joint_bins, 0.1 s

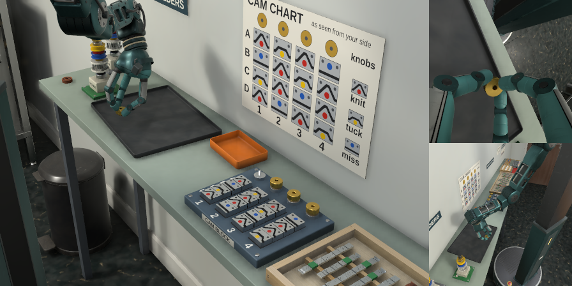R joints -83 25 56 -23 -107 -91, 114 328 68, -35 -34 -87, -91 33 24, 16, tips 0 -21 152, 5 3 146, -18 11 152. Torso joints 841. Base. Camera 462 -976 729, -7 86 -50, 100 7 -1

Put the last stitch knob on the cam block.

135 127 133 125 124 117 3 128 127 128 129 129 128 126 129 129 128 128 128 128
